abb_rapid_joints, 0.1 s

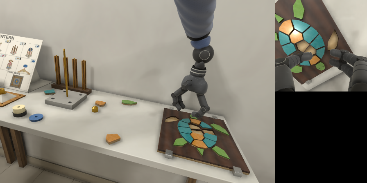R joints -18 107 -9 67 -70 26 40, 500 -1030 68, 0 0 -100, 85 53 0, 48, tips 0 -36 159, 15 34 160, -15 34 160. Torso joints 639. Base. Camera -91 -711 409, 91 -13 -39, -9 -99 11
MoveAbsJ [-18.1,107.3,-8.8,66.7,-70.5,25.5,40.4], vmax, fine, tool0;
g_MoveTo 47.7;
Set_thumb [0.0,-36.0,158.5];
Set_index [15.2,34.0,160.1];
Set_middle [-15.2,34.5,159.8];
Set_torso [639.2];
Set_base [0.0,0.0,0.0];

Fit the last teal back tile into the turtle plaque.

MoveAbsJ [-14.8,111.8,-12.5,68.4,-71.2,29.5,41.6], vmax, fine, tool0;
g_MoveTo 48.0;
Set_thumb [0.0,-36.4,158.6];
Set_index [15.2,34.1,159.9];
Set_middle [-15.2,34.9,159.7];
Set_torso [640.0];
Set_base [-0.1,0.0,0.0];
